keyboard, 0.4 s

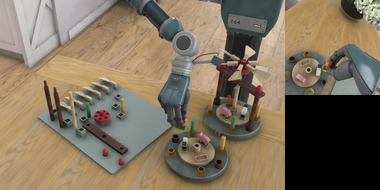R 113 717 795, 15 99 -5, -53 4 -85, 8, tips 15 35 124, 24 58 126, 7 60 125, -10 42 56, -22 42 51. Base. Camera 869, 0 62 79, 100 0 0

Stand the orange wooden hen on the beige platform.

> d30 f14 s23 q17 x8
